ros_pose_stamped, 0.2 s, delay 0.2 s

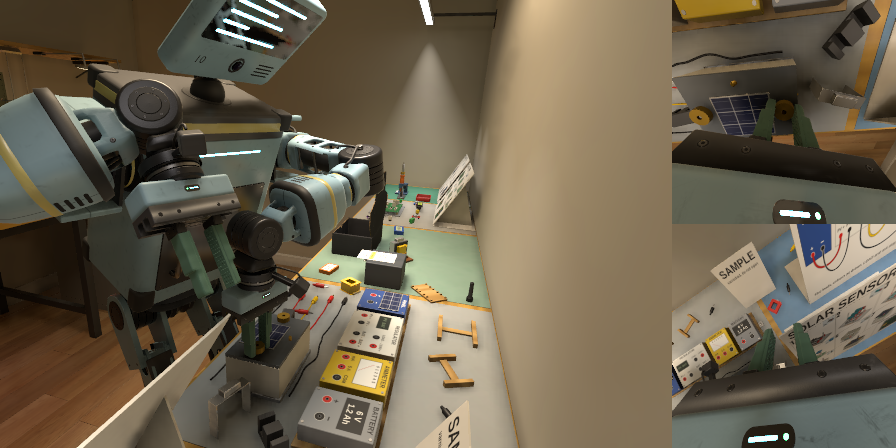R 450 -292 311, 56 -4 -83, -5 -100 1, 27. L 346 -128 96, 0 1 -100, -2 -100 -1, 24. Base. Camera 780 -551 505, -53 80 -29, 83 56 5
right_pose: {position: {x: 0.4504, y: -0.2917, z: 0.3115}, orientation: {x: 0.956, y: -0.024, z: 0.292, w: 0.015}}
right_gripper: {position: 0.0269}
left_pose: {position: {x: 0.3464, y: -0.1282, z: 0.0963}, orientation: {x: -1.000, y: 0.009, z: 0.000, w: 0.004}}
left_gripper: {position: 0.0242}
base: {forward: 0.0000, left: 0.0000, turn_left: 0.000}

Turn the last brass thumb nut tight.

right_pose: {position: {x: 0.4501, y: -0.2918, z: 0.3115}, orientation: {x: 0.956, y: -0.024, z: 0.292, w: 0.015}}
left_pose: {position: {x: 0.3454, y: -0.1283, z: 0.0964}, orientation: {x: -0.897, y: 0.442, z: 0.003, w: 0.002}}
left_gripper: {position: 0.0003}
base: {forward: -0.0002, left: -0.0002, turn_left: 0.000}
